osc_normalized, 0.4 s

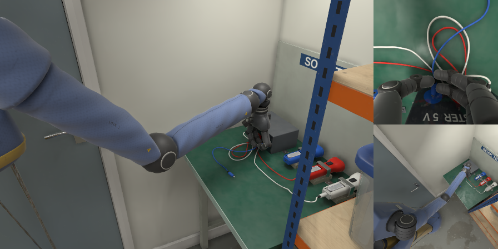R 934 -478 32, 4 -2 -100, 59 81 1, 0, tips 0 -15 159, 15 5 161, -15 11 160. Base. Camera -77 -792 748, 71 49 -50, 54 -84 -5

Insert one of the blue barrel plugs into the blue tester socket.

[0.032, -0.025, 0.000, 0.000, 0.000, 0.000, 1.00, 0.000, 0.000, 0.000, 0.000, 0.000, 0.000, 0.000, 0.000, 0.000, 0.000, 0.000, 0.000]
